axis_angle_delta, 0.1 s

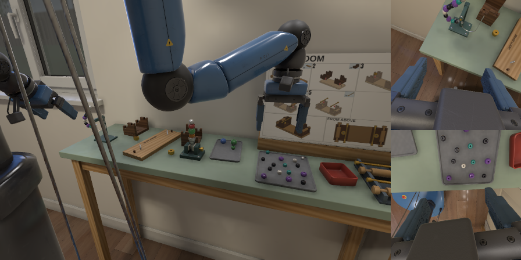R 192 -528 989, 2 1 -100, -30 -95 -1, 94. L 372 127 1008, 67 -15 -73, -22 -98 0, 94. Base. Camera -312 -246 1197, 92 -10 -37, -11 -99 -2

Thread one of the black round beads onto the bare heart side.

right position: -2.1 -2.4 -0.2; rotation: -0.22 0.42 -0.88 1.9
left position: 0.0 0.0 0.0
base: 0.0 0.0 0.0
